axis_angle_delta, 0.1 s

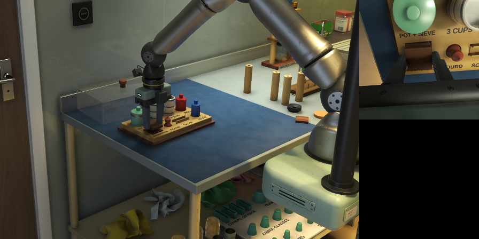R 579 175 54, 0 0 -100, 2 -100 0, 43. Camera -627 1219 738, 66 -64 -39, -68 -73 3

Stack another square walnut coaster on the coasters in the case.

position: 0.1 0.0 -0.6; gripper: 3.7
